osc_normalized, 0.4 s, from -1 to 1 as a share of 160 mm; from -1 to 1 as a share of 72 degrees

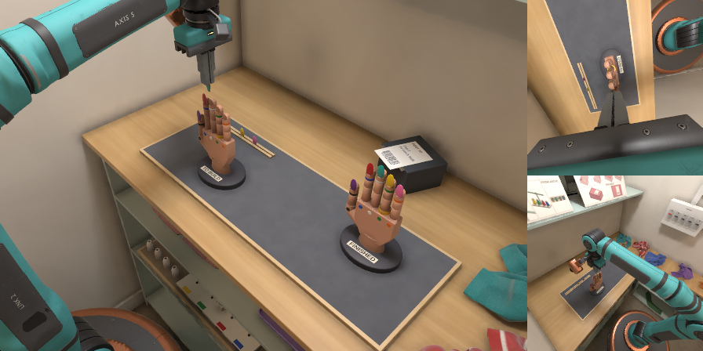R 498 197 1126, 0 0 -100, -95 -31 0, 1. Camera 224 -632 1604, 33 68 -66, 90 -44 0

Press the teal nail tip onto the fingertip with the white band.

[0.003, -0.001, -0.016, 0.000, 0.000, 0.000, 0.99]
